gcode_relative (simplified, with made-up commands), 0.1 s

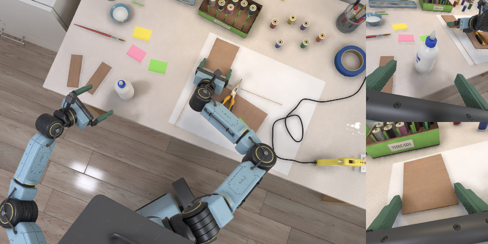R 475 -591 16, 49 -66 -57, -81 -59 0, 99. L 548 -134 139, 15 -82 -55, -98 -17 0, 110. Camera 137 -251 1539, 14 -7 -99, -49 -87 0

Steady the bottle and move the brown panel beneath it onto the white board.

T1 G91 G1 X0.0 Y0.0 Z0.0 A0.0 B0.0 C0.0 S110.0
